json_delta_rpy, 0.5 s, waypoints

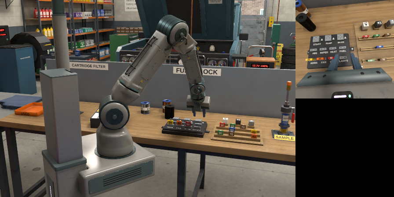R 599 95 110, 45 36 -82, 63 -78 0, 38. Base. Camera -470 -1030 615, 54 80 -27, 83 -56 0

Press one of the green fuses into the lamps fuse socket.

{"arm": {"position": {"x": 55.3, "y": -91.4, "z": -26.5}}, "base": {"forward": 0.1, "left": 0.0, "turn_left": 0.0}}
